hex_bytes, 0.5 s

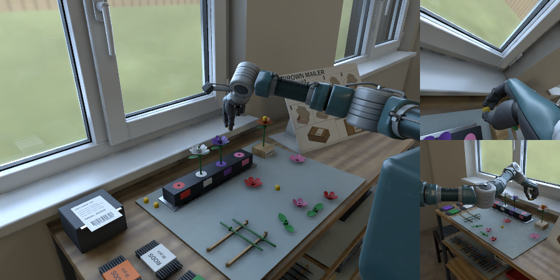R 56 382 933, -2 99 11, -15 -11 98, 7, tips 15 35 125, 24 56 126, 6 58 126, -10 41 62, -21 40 55. Base. Camera 1329, -1 42 91, 100 3 0

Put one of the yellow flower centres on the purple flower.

A1E4846158078564F9FFF800800800800800800800800800800800800800800800800800800
